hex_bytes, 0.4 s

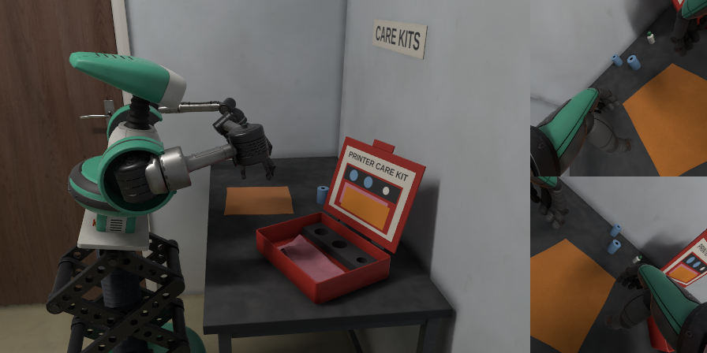R -35 576 1456, 0 100 -1, 99 1 12, 70, tips 15 4 125, 21 89 125, 4 89 125, -12 89 121, -28 92 108. L -40 572 1650, 0 100 1, -100 0 5, 70, tips 15 -5 124, 22 -89 125, 4 -90 125, -13 -90 122, -27 -89 109. Base. Camera 716, 0 37 93, 100 0 0

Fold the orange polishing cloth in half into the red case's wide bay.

806888A518008008004638008008008008008008008008008008008008008008007E1770A507FD8028224448008008008008008008008008008008008008008008007FD7FD801
